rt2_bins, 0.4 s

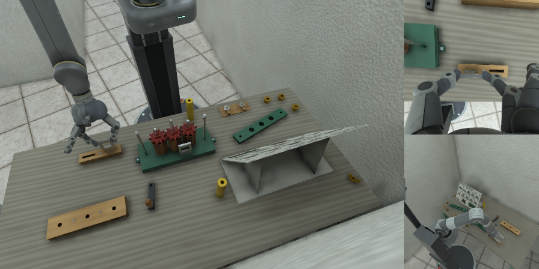R 413 -369 104, 30 -8 -95, -17 -99 3, 44, tips 0 -36 176, 30 119 162, 0 32 178, -30 119 161. Base. Camera 976 -217 781, -50 25 -83, 45 89 0

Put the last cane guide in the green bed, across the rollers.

0 128 128 144 128 128 128 206 128 131 128 128 120 133 128 126 128 128 120 133 128 128 128
